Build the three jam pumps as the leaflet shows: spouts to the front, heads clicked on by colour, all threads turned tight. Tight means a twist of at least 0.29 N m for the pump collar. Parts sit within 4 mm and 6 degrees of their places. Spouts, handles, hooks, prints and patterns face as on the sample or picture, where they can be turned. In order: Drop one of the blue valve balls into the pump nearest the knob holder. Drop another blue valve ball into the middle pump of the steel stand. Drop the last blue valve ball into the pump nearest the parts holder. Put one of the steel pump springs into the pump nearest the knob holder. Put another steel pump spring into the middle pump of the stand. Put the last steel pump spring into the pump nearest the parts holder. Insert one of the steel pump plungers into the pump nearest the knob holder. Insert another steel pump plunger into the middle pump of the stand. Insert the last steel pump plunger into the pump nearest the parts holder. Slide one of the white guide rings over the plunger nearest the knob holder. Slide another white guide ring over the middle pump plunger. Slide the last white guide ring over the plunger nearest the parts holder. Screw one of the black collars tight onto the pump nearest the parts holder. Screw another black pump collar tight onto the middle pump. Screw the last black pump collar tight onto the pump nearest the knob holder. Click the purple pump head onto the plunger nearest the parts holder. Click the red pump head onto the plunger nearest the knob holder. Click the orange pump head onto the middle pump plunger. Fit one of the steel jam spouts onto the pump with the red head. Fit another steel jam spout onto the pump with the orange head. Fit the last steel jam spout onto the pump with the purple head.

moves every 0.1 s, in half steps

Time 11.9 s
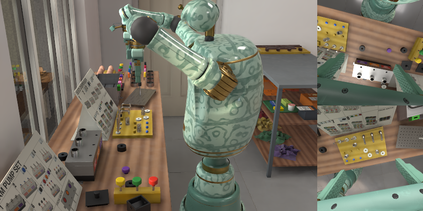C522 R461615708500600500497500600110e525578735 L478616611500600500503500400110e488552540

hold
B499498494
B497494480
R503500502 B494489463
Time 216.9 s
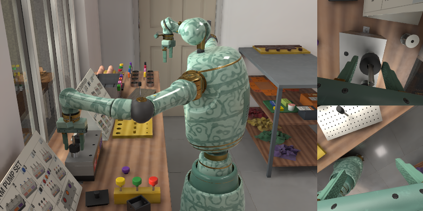C522 R514643794500600500533500594110e580615801 L414678567500600499400500495053e484626549

L500500500500394500500
L500500500500408500500
L502500501500428500500
L502500501500460500500
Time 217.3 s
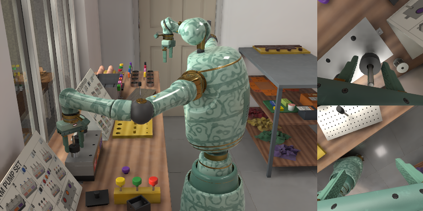C522 R514643794500600500533500594110e580615801 L414678567500600499423500437053e483627549

L500500500500488500500
hold
L501498498
L501498498500500500481
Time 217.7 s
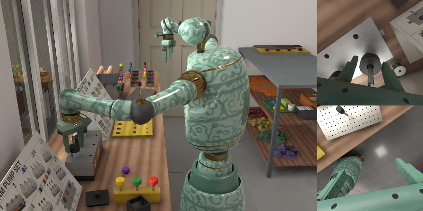C522 R514643794500600500533500594110e580615801 L414678567501600499430500428053e483627549

hold
hold
hold
L500498500500508500492
L500500500500546500500
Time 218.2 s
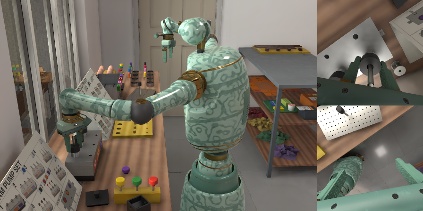C522 R514643794500600500533500594110e580615801 L414678567501600499429500430041e483627549

L500500500500588500500
L500500500500606500500
L500500500500608500500
L500498500500608500500
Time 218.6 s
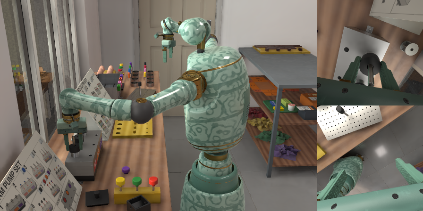C522 R514643794500600500533500594110e580615801 L414678567501600499401500486041e483627549

L500498500500608500500
L500498500500610500500
L500498500500610500500
L500498500500608500500
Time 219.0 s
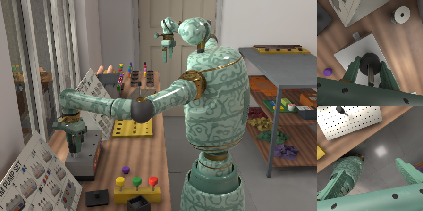C522 R514643794500600500533500594110e580615801 L414678567500600499431501572041e484626549

L500498500500608500500
L500498500500610500500
L500498500500610500500
L500498500500608500500e500488500
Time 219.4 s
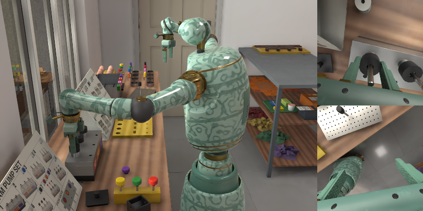C522 R514643794500600500533500594110e580615801 L414678567501600500507500600041e484625549

L500498500500608500500
L500498500500610500500
L500498500500610500500
L500498500500608500500
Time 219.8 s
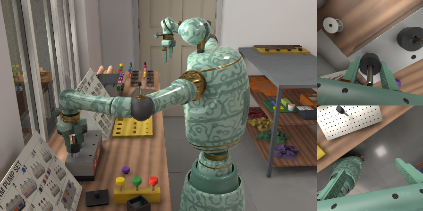C522 R514643794500600500533500594110e580615801 L414678567501600500579500562041e484624549

L500498500500608500500
L500498500500608500500
L500498500500610500500
L500498500500608500500
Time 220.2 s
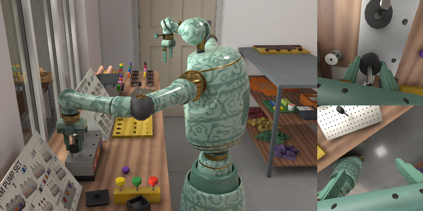C522 R514643794500600500533500594110e580615801 L414679567501600500599499483041e484623549

L500498500500608500500
L500498500500608500500
L500496500500602500500
L500496500500564500500
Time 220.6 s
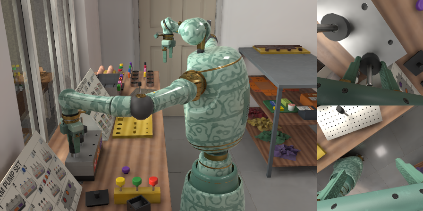C522 R514643794500600500533500594110e580615801 L414679567501600499555499417041e483623549

hold
hold
hold
L500496500500500500512
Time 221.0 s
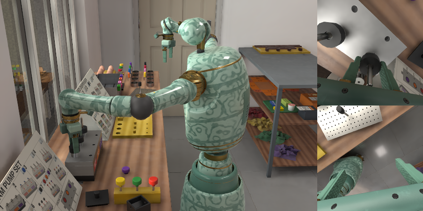C522 R514643794500600500533500594110e580615801 L414679567501600499548499412041e483623549

hold
hold
hold
L503500500500476500500
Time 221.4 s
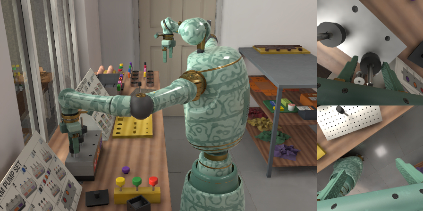C522 R514643794500600500533500594110e580615801 L414678567501600499547499412053e483622549

L503500500500432500500
L500500500500402500500
L500500500500392500500e500498500
L500500500499392502500
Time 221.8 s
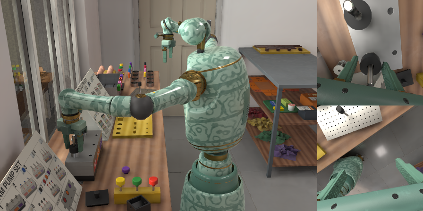C522 R514643794500600500533500594110e580615801 L414678567501600499595499469053e483623549

L503498500499392502500
L503500500500392500500
L500500500500390500500
L500500500500390500500
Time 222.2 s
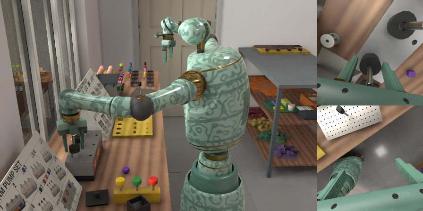C522 R514643794500600500533500594110e580615801 L414678567501600499587500549053e483624549

L503500500500390500500
L501498498500392500500
L500498500499392502500
L500500500499392502500
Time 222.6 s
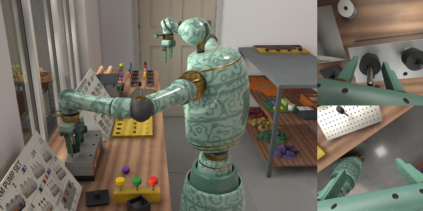C522 R514643794500600500533500594110e580615801 L414678567501600499522501598053e483625549

L502500501500390500500
L502500501500390500500e503498500
L500498500500392500500
L501498498500392500500
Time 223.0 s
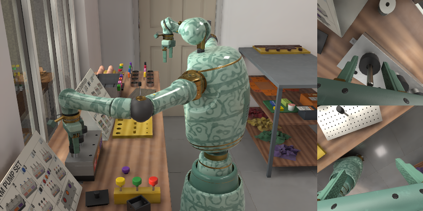C522 R514643794500600500533499594110e580615801 L414678567501600499451501587053e483625549

L501500498500390500500
L500500500500390500500
L500500500500392500500
L502500501500392500500
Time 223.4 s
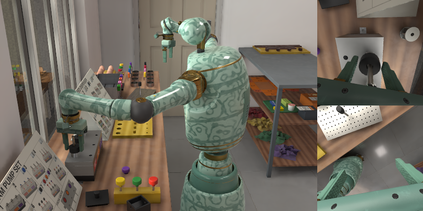C522 R514643794500600500533500594110e580615801 L414679567501600500401501511053e483626549

L503498500500392500500
L501498498500392500500
L500500500500392500500
L500500500500418500500
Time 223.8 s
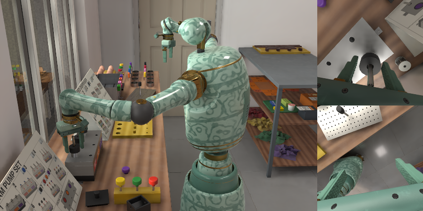C522 R514643794500600500533500594110e580615801 L414679567501600500423500436053e483628549

L500500500500462500500
hold
L503498500
L503498500500500500480
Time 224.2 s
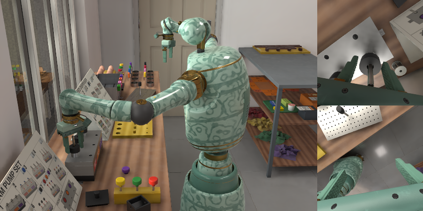C522 R514643794500600500533500594110e580615801 L414679567501600500429500429053e483628549

hold
hold
hold
L500500500500508500500
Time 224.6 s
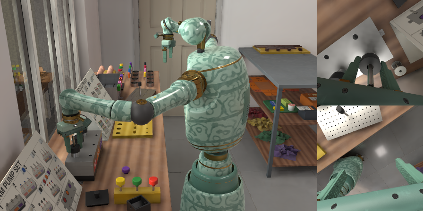C522 R514643794500600500533500594110e580615801 L414678567501600500429500430043e484628549

L500500500500548500500
L500500500500588500500
L500500500500604500500
L500500500500608500500
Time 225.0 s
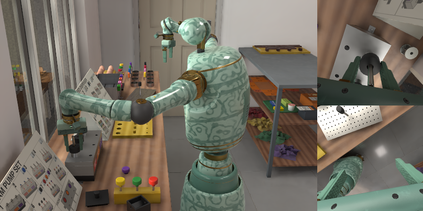C522 R514643794500600500533500594110e580615801 L414679567501600500401501488043e483628549

L500500500500610500500e504488498
L500500500500610500500
L500500500500608500500
L500500500500608500500
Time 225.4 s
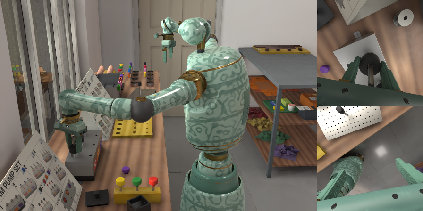C522 R514643794500600500533500594110e580615801 L414679567501600499424501565043e483626549

L500498500500608500500
L500498500500610500500
L500498500500610500500
L500498500500610500500
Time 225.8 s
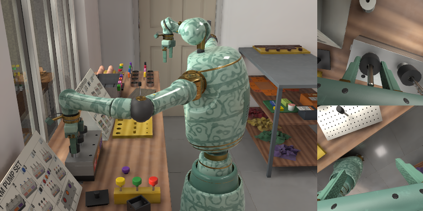C522 R514643794500600500533500594110e580615801 L414679567501600499498501600043e483625549

L500498500500608500500
L500498500500608500500
L500498500500610500500
L500498500500610500500
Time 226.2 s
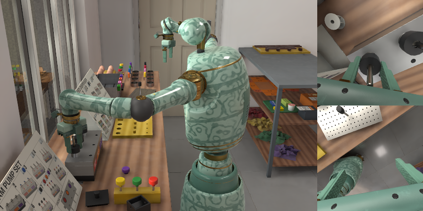C522 R514643794500600500533500594110e580615801 L414679567501600499565500576043e484624549

L500498500500608500500
L500498500500608500500
L500498500500608500500
L500498500500610500500
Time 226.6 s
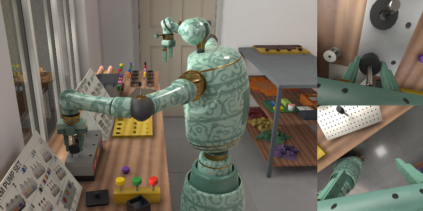C522 R514643794500600500533500594110e580615801 L414679567500600499600500502043e484624549

L500498500500610500500e500488500
L500498500500608500500
L500498500500608500500
L500498500500600500500
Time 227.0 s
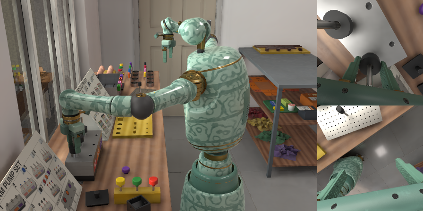C522 R514643794500600500533500594110e580615801 L414679567500600499561499421043e484622549

L500498500500562500500
hold
hold
L500498500500500500500
hold
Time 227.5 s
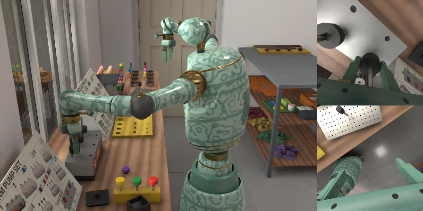C522 R514643794500600500533500594110e580615801 L414679567500600500546499411043e484622549

L500498500500500500511
hold
hold
hold
L503498500500492500500
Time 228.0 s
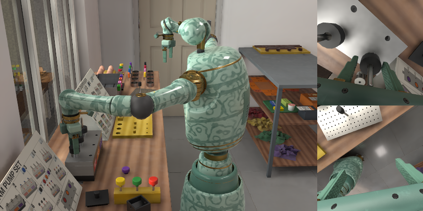C522 R514643794500600500533500594110e580615801 L414679567500600500546499411054e484622549

L503498500500458500500
L500500500500420500500
L500500500500398500500
L500500500500392500500
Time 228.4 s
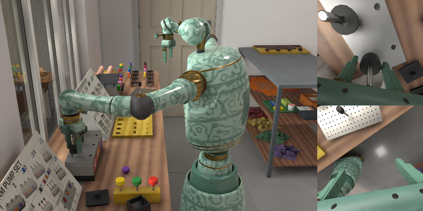C522 R514643794500600500533500594110e580615801 L414679567500600499578499438054e484623549

L500498500500392500500
L503500500500392500500
L503500500500390500500
L501500498500392500500
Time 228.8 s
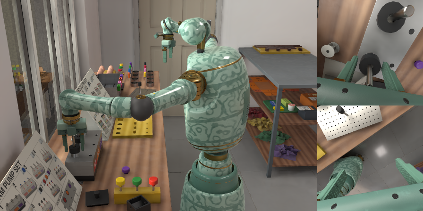C522 R514643794500600500533500594110e580615801 L414679567501600499596499527054e483624549

L500498500500392500500
L500498500500392500500
L500500500500390500500e500498500
L500500500499390502500
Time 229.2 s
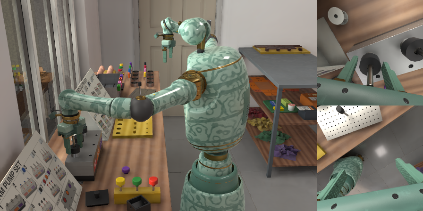C522 R514643794500600500533500594110e580615801 L414679567501600500545500589054e483624549

L502498501499392502500
L503500500500392500500
L501500498500392500500
L500500500500390500500
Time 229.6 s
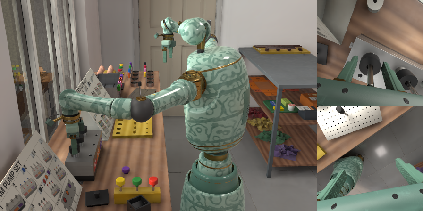C522 R514643794500600500533500594110e580615801 L414679567501600499474501597054e483625549

L502500501500390500500
L502498501500392500500
L501498498500392500500
L501500498500392500500
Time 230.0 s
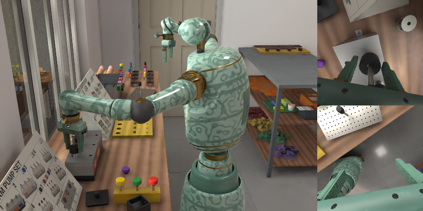C522 R514643794500600500533500594110e580615801 L414679567501600499407501536054e483627549

L500500500500394500500
L500500500500404500500
L500500500500442500500
L503498500500480500500
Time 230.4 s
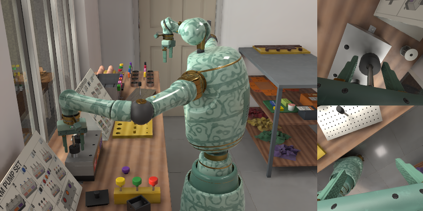C522 R514643794500600500533500594110e580615801 L414679567501600499404500471054e483628549

L503498500
hold
L500500500500502500480
hold
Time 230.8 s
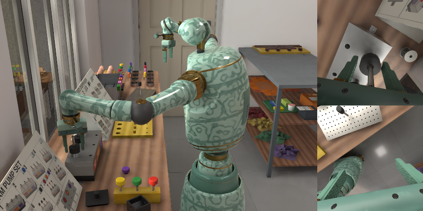C522 R514643794500600500533500594110e580615801 L414679567501600499405500470042e484628549

hold
hold
L500498500500506500500
L500498500500544500500
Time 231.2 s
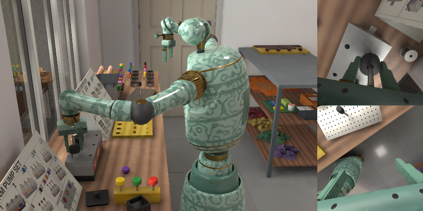C522 R514643794500600500533500594110e580615801 L414679567501600499404500472042e484628549

L500498500500584500500e500488500
L500498500500602500500
L500498500500608500500
L500498500500608500500
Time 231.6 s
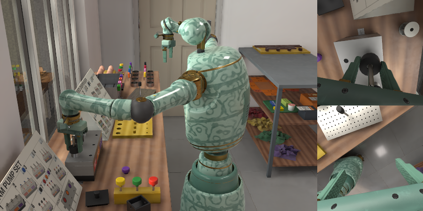C522 R514643794500600500533500594110e580615801 L414679567501600499410501543042e484626549

L500498500500608500500
L500498500500608500500
L500498500500610500500
L500498500500610500500
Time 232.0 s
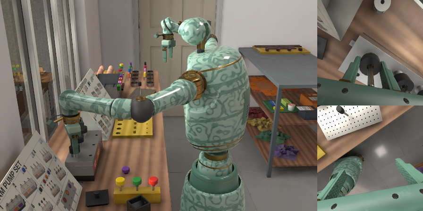C522 R514643794500600500533500594110e580615801 L414679567501600499461501592042e484625549

L500498500500608500500
L500498500500608500500
L500498500500610500500
L500498500500610500500
